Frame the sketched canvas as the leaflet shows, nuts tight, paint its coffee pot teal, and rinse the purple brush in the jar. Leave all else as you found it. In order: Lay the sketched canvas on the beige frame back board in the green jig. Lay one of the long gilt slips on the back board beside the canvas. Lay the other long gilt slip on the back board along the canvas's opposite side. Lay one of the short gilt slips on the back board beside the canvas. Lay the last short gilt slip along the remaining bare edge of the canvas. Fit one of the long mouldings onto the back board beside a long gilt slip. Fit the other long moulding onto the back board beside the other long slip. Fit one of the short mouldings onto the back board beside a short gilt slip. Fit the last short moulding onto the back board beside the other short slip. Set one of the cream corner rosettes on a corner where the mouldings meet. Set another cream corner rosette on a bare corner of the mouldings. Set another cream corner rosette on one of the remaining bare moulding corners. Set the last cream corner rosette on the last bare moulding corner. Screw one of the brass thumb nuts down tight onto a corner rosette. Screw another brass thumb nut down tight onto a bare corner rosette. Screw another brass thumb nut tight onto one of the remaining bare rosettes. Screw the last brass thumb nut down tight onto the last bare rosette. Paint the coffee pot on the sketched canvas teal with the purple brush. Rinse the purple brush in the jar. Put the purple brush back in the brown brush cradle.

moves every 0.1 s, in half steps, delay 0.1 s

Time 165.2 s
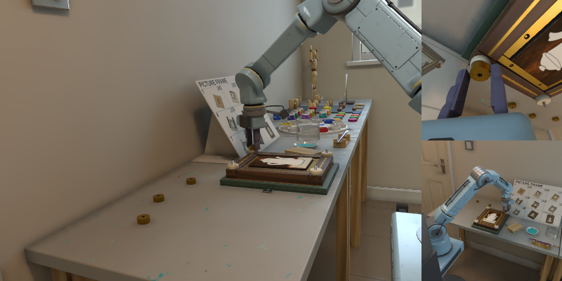C512 R532563506501600500550500413032e583469459

R507500512500394502500
R507500512500396500500
R503498511502400500500
R501500511502418500500
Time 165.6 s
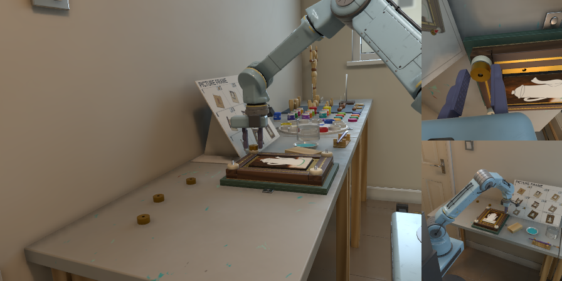C512 R534563508500600500597500477032e589472464

R500500508500440500500
R499500506500466500500
R500500502
hold
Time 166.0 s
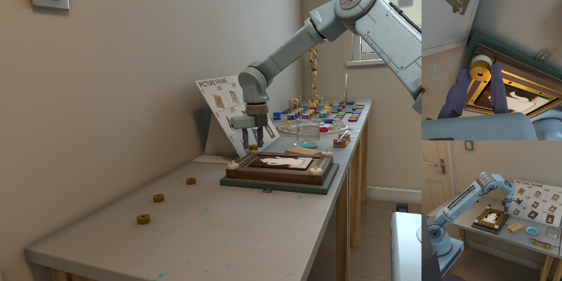C512 R534563510500600501597500524032e591474467

hold
R498500500498496500500
R496500499498492500468
R496502499
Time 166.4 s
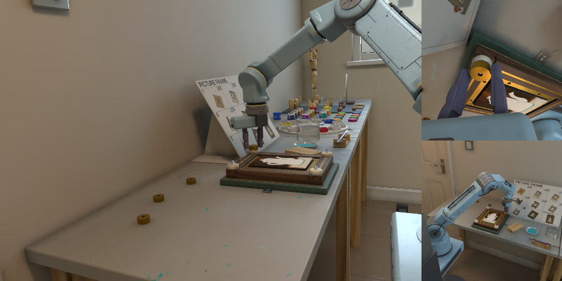C512 R533563510500600500597500525032e591474467

hold
hold
hold
hold
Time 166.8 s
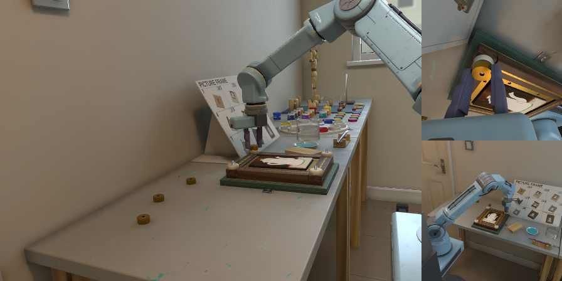C512 R533563510500600500596500527026e591475467

R500500500500504500500
R500500498500524500500
R501502496500548500500
R500502492500574500500
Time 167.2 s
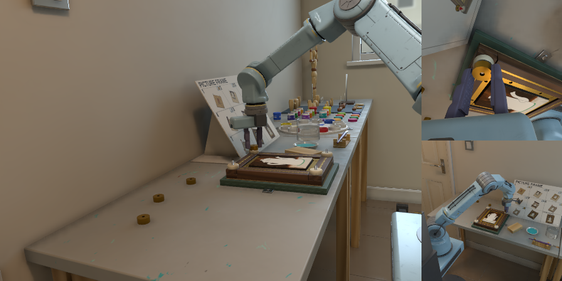C512 R533563510500600500598500520025e591474467

R499502489500594500500
R497502489498602500500e484488483
R494502490498604500500
R492502492498606500500
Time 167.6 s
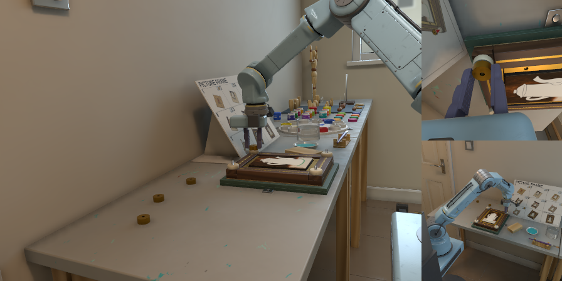C512 R533563508500600500590500456025e587471463

R492502492500606500500
R489502493500608500500
R489504495498608500500
R488504499498610500500
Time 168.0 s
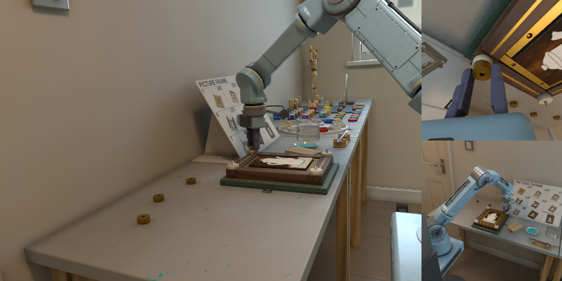C512 R531563506499600500531500405025e581469458

R487504501498612500500
R489504503498614500500
R490504506496614499500
R490504508496616499500
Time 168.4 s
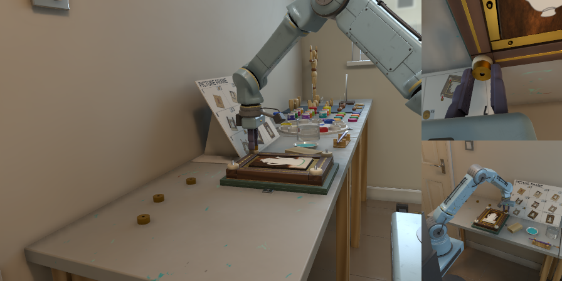C512 R528563507499600501450501413025e573468454

R492504508498616500500
R496506509498614500500
R498506510498614501500e473510493
R499506510498612501500
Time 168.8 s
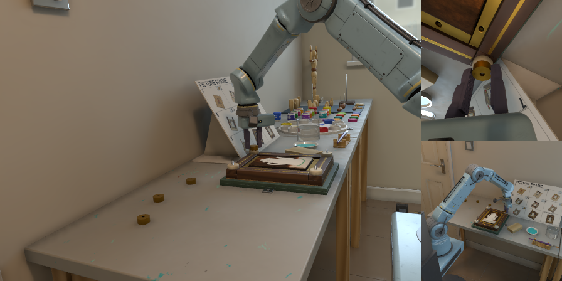C512 R527563509500600501401500483025e565470450

R501506511498616501500
R504506509498614501500
R506506508498614500500
R507506506498604500500
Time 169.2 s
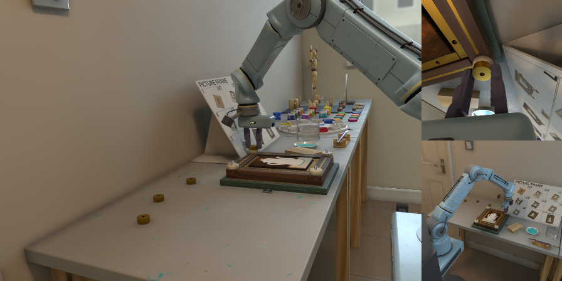C512 R528563512500600501422500563025e559472447

R505506503500582500500
R504506501500554500510
R500506500500522500507
R498506500500506500500
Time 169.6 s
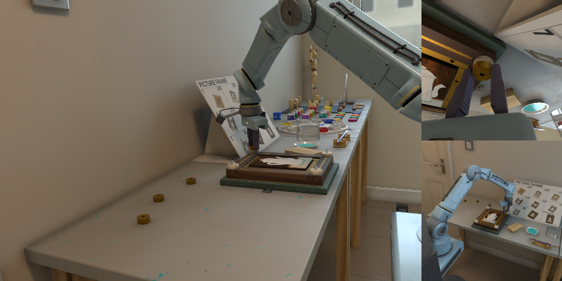C512 R529563513501600501474500596027e554473445

hold
R498500500500488502500
R496500501500466502500
R494500500500440500500
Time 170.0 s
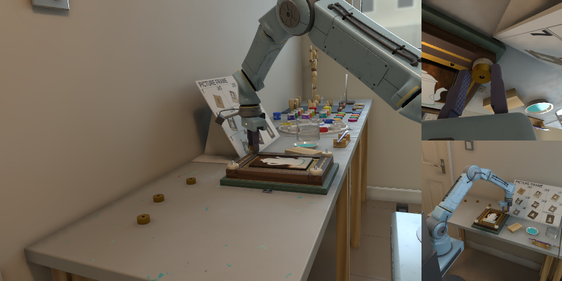C512 R529564513500600501473500596032e554474445

R489500495500410498500
R490498491500392500500
R490500489500390500500
R493500486502386500500
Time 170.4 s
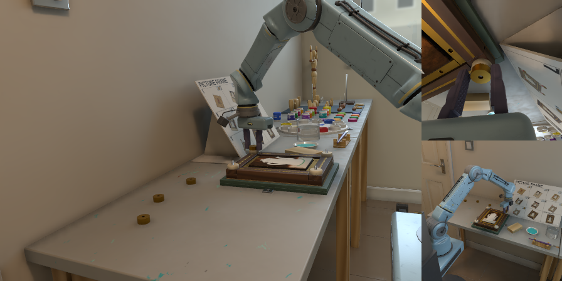C512 R527563512500600500422500563032e558472448

R496500484502384500500
R501498486500386500500
R503500486500388500500e539492518
R505498487500386500500e541492519
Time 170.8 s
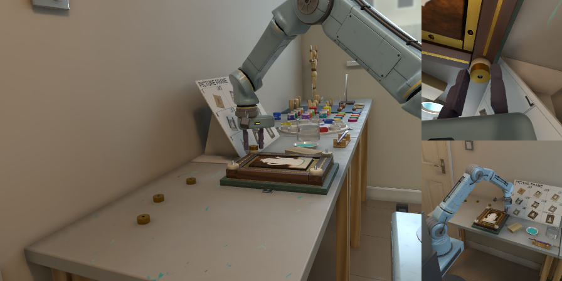C512 R526564509500600500402500483032e565470450

R509498488500386500500
R511500490502388500500
R515500491502386500500
R516500496500388500500
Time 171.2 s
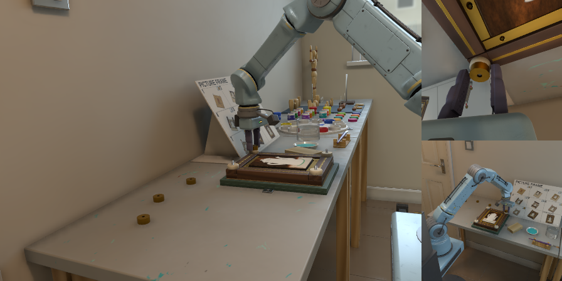C512 R528563506500600500449500414032e573468454

R515500500500390500500
R514500501500394500500
R514500503500392500500
R513500507500392500500
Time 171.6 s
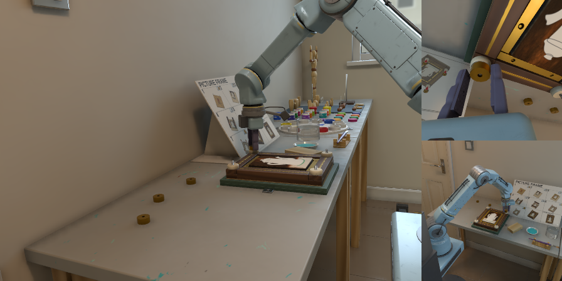C512 R531563506500600500529500404032e580469458

R510500511500394502500
R507500512500398502500
R507500512502398500500
R503500511502396500500
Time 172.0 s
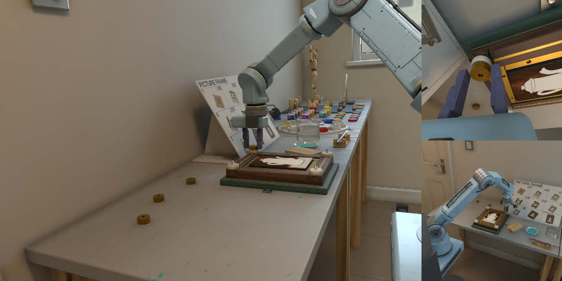C512 R533563508500600499589500454032e587471463

R501500511500412500500
R499500510500434500500
R499498506500460500500e511512513
hold
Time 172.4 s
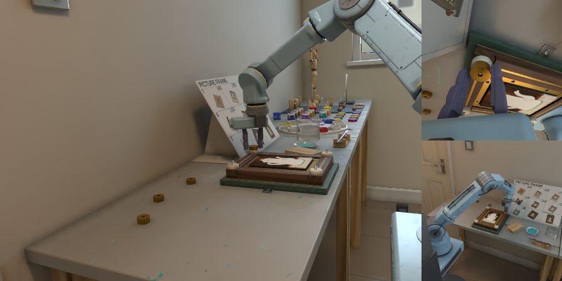C512 R534563510500600500598500518032e591474466

hold
hold
R498500501500496500500
R496500501502492500468
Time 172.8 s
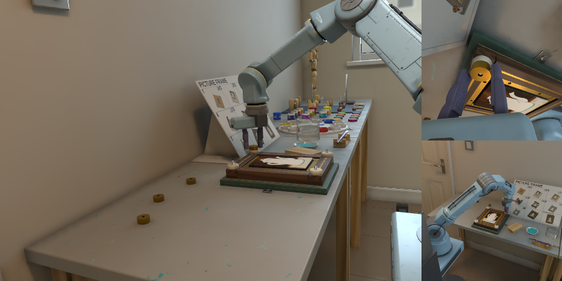C512 R534563510500600500597500524032e592475467

R496500499501492502500
hold
R500500500
hold
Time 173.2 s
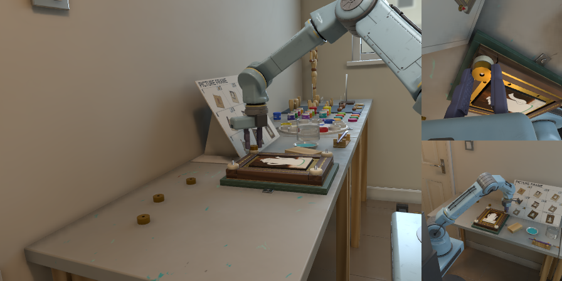C512 R533563510499600500596500528026e592475468

hold
R502500500500504500500
R502500499498524500500
R501500494498550500500
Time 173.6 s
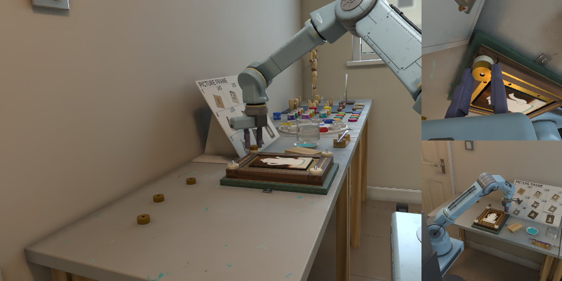C512 R533563510499600500596500527025e592475467

R500502492500576500500
R499502489500594500500
R497502489498600500500
R494502490498602500500
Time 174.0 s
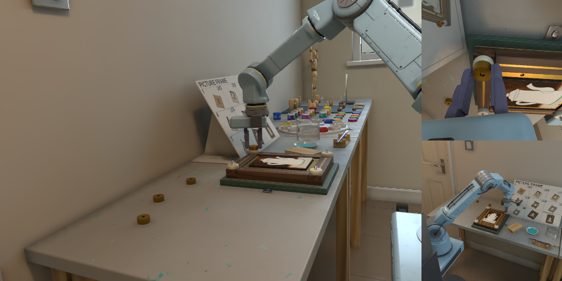C512 R533563509500600500597501474025e589472464

R494502492498604500500
R492502492498606500500
R489502493499608498500
R488502497499610498500
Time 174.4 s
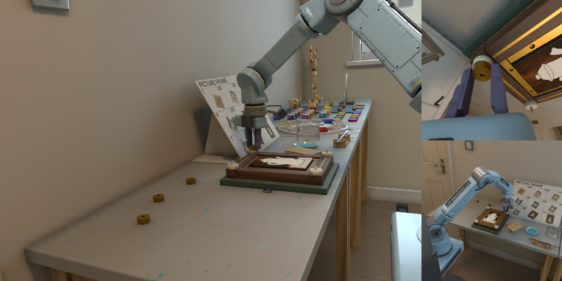C512 R532563507499600500550501413025e583469459

R488502499498612500500
R487504501498614500500e468502488
R489504503498612500500
R488504505498612500500
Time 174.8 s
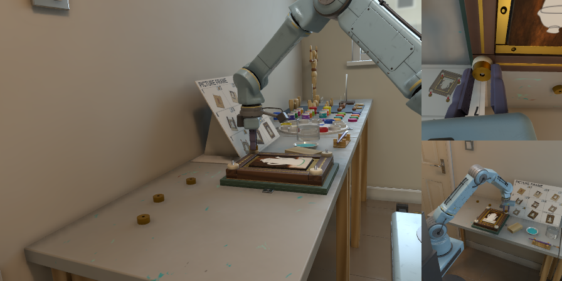C512 R529563506500600501469501405025e575468455

R490504508498614500500
R493504511498614501500
R495504511498616501500
R497504512498614501500
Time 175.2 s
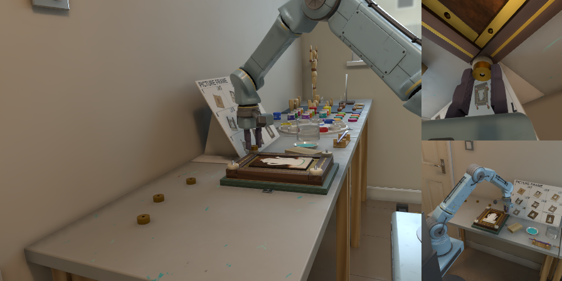C512 R527563508500600501408501462025e567469451

R501506513498614501500
R503506511498614501500
R505506512498614501500
R508506510498614500500
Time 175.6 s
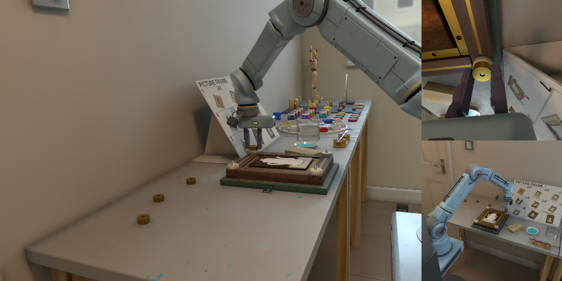C512 R527563511500600500411500545025e560471448

R508506508498602500500
R507506504498582500500e485508494
R505506503500552500510
R502506500500526500506
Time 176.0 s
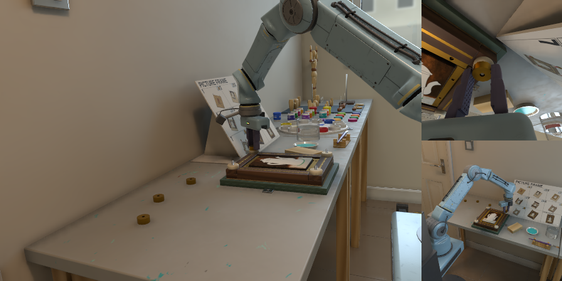C512 R529563512500600500465500594025e555473446

R500506500500508500500
hold
R500500500500492500500
R496500501500472500500
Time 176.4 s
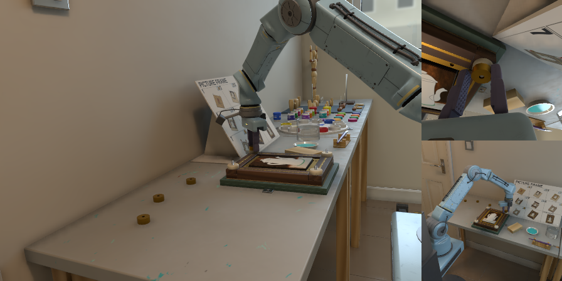C512 R529564513500600500476500597031e554473446

R494500500500450500500
R490500498500428500500
R489498495500412500500
R491500494500408500500
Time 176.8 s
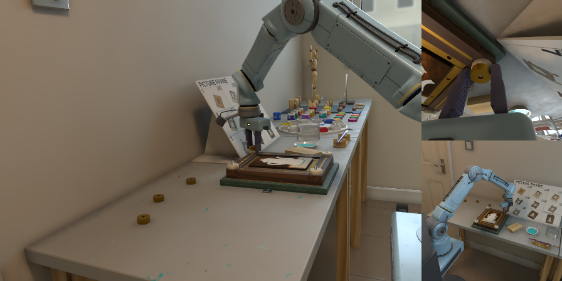C512 R528564512500600500444500583031e557473447

R494500490500416500500
R496500491500436500500
R497500495500458500500
R499500498500482500500
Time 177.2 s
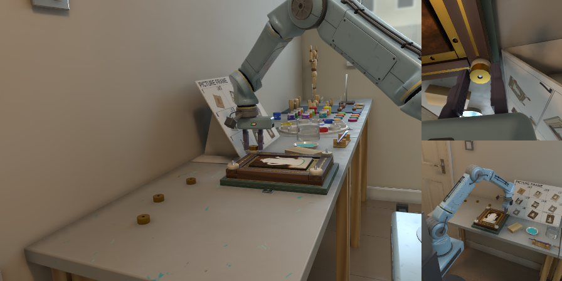C512 R526564511500600500407500536031e561472449

hold
hold
R500500500500500500500
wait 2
R504498499500490500500
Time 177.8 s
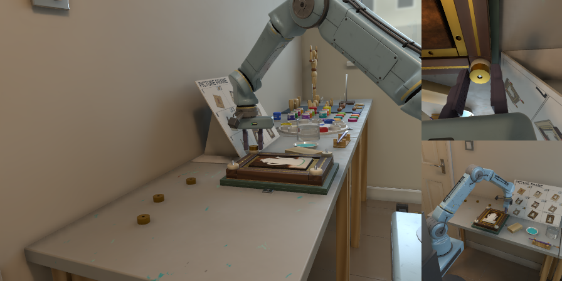C512 R526564510500600500404500528031e561471450

R506494500500482502469
R504494499500486502500
hold
hold
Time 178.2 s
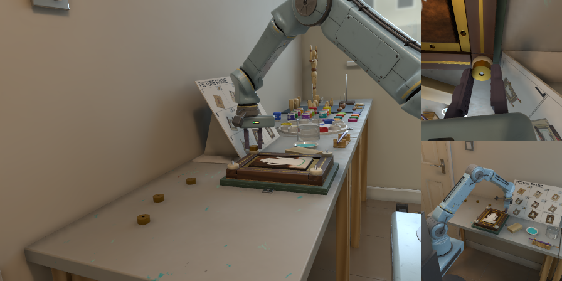C512 R527563510500600500402500519026e563471450

hold
hold
R500500500500504500500
R500500502500524500500
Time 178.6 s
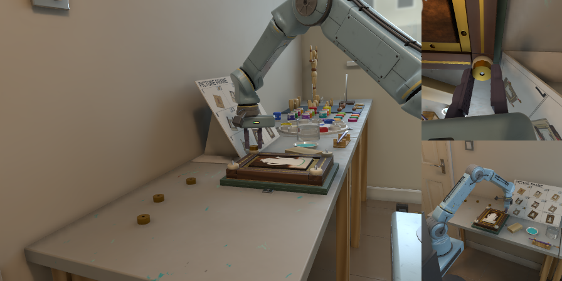C512 R527563510500600500402500519025e563471450

R501500504500552500500
R504500507500582500500
R506500508500602500500
R508500508500592500500
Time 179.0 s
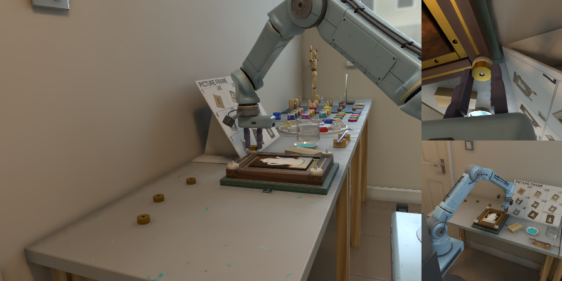C512 R527563511500600500419500559026e560471448

R507502506498566500500
R503500503500538500500
hold
R500500500500504500500
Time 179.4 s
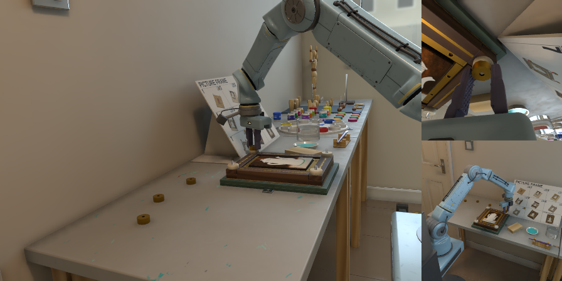C512 R529563512500600500449500586026e556472446

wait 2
R500500500500502500510
R500500500500502500504
hold
R500498500
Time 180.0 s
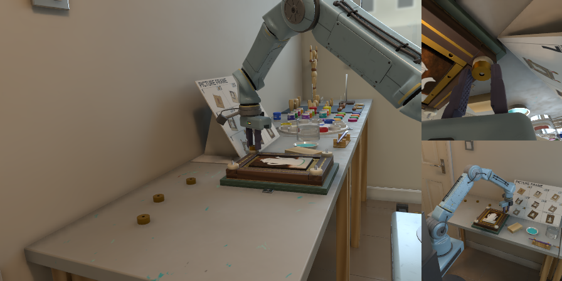C512 R529563512500600500450500587030e556472446

R500494500
R500488500
R498484500
R495480497500494500500
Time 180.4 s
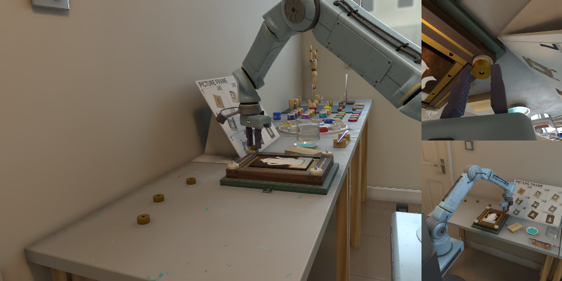C512 R529562512500600500450500587030e556472446

R487480493500488500500
R476484481500476500500
R464492470500462500512
R450498461500446500500
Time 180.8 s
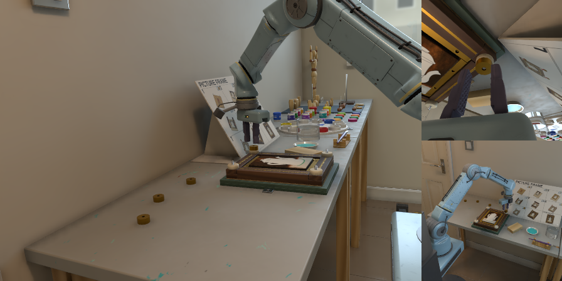C512 R526558510500600500442500582030e557470444

R441502454500438500500
R436502451500434500500
R435502448500432500500
R435504448500432500500
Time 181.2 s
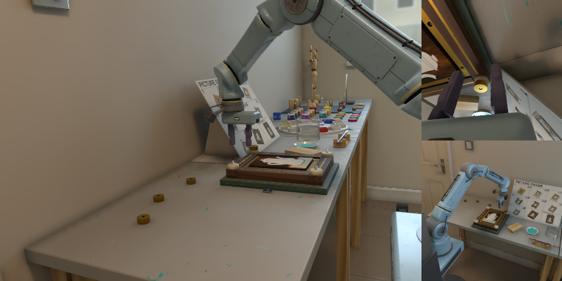C512 R513558501500600500412500548042e555470441

R437504449500432500500
R435502448500430500500e487508495
R436502451500434500500
R436504451500432502500
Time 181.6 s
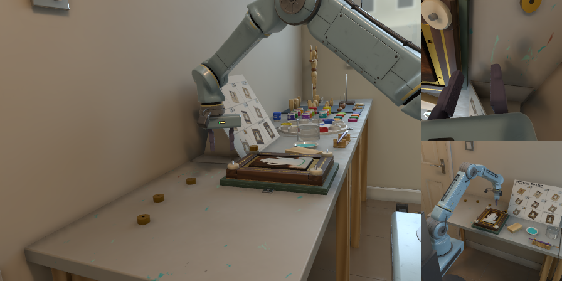C512 R499558490500600500400500498042e551471439

R437504449501432502500
R440508452502438500500
R447514458500446500500
R469524476500466500500
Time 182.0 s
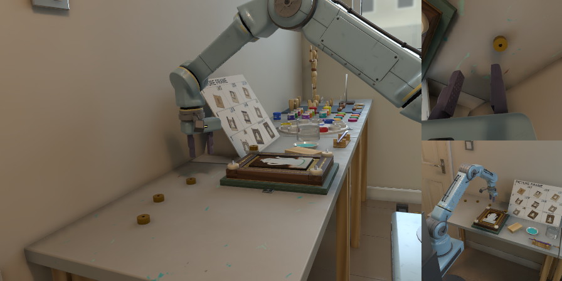C512 R485559479500600500413500450042e546474437

R490530491
R498522500
hold
hold
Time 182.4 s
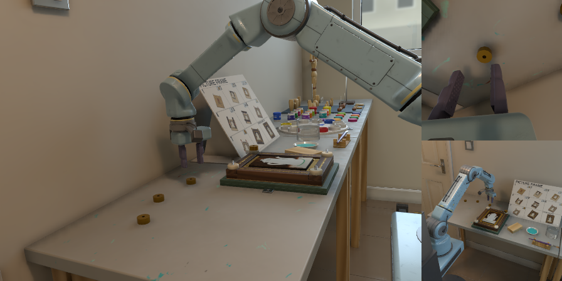C512 R481565476500600500422500437042e543478438

R500500500
hold
R498508500500498500492
R496524499500494500500
R496536501
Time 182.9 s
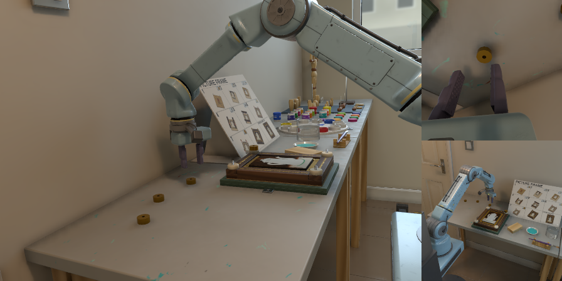C512 R481565476500600500422500437038e543478438

R498540501498498500500
R500534502
R502526500500498500500
R502518500
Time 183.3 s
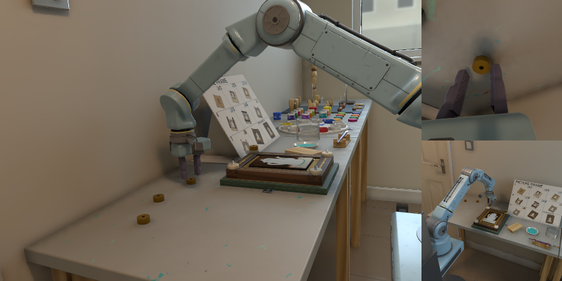C512 R480573476500600499424500435034e541482440

R502512500
R501506502
hold
R500500500500500500466
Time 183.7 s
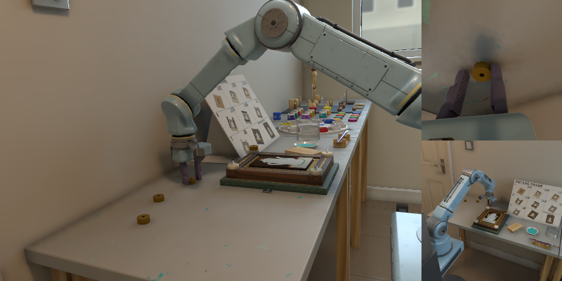C512 R481576476500600500424500435034e541483440

hold
hold
hold
hold
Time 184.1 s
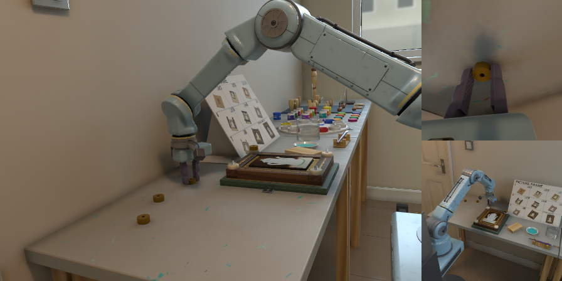C512 R481576476500600500424500435026e541483440

hold
hold
hold
R500484500
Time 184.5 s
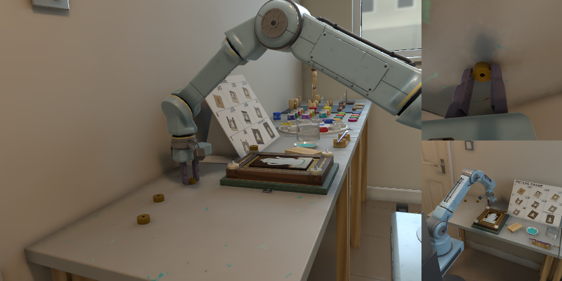C512 R481576476500600500424500435025e541483440

R502464500
R516440502
R532428502500498500500
R551430503500488500500
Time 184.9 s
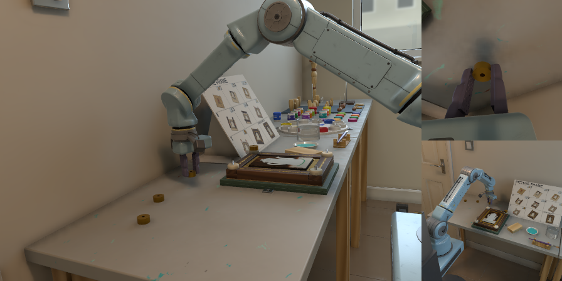C512 R482569477500600500424500435025e543479439

R565444502500474500500
R578468503500454500500
R581488504500438500500
R581498504500432500500
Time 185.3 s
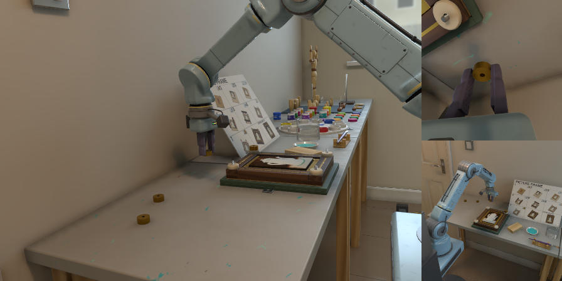C512 R496557477500600500439500421025e556467438

R585498505500428500500
R588498504500426498500
R586500503500428498500
R585500505500426500500
